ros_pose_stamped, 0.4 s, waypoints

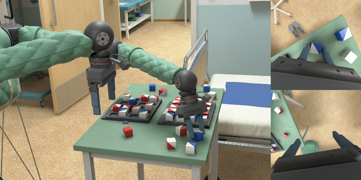R 847 -374 270, 0 0 -100, 0 -100 0, 110. L 1080 -47 27, 25 -23 -94, -69 -72 0, 40. Camera 1277 -1334 695, -30 89 -35, 95 30 -5
right_pose: {position: {x: 0.8468, y: -0.3738, z: 0.2696}, orientation: {x: 1.000, y: -0.001, z: -0.001, w: 0.000}}
right_gripper: {position: 0.1100}
left_pose: {position: {x: 1.0798, y: -0.0472, z: 0.0266}, orientation: {x: 0.914, y: -0.366, z: 0.162, w: 0.063}}
left_gripper: {position: 0.0400}

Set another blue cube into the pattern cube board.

right_pose: {position: {x: 0.8470, y: -0.3739, z: 0.2693}, orientation: {x: 1.000, y: 0.000, z: -0.001, w: 0.000}}
left_pose: {position: {x: 1.0786, y: -0.0464, z: 0.0329}, orientation: {x: 0.914, y: -0.366, z: 0.162, w: 0.062}}
left_gripper: {position: 0.0249}
